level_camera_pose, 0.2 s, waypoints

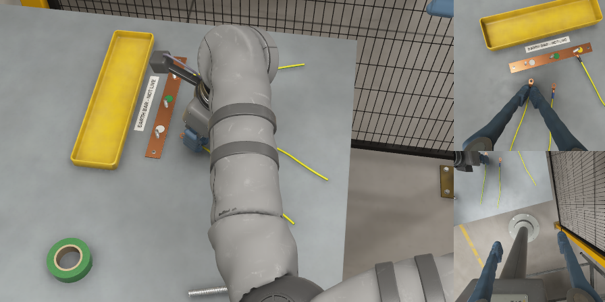R 268 513 613, 0 100 0, 25 0 97, 124. L -67 780 540, -27 94 18, 56 0 83, 1. Camera 807, -2 83 55, 100 2 0
R567628403500600500525500597124 L483695385473594518556500583001

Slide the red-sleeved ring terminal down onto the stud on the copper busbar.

L478694384466594511531500595000
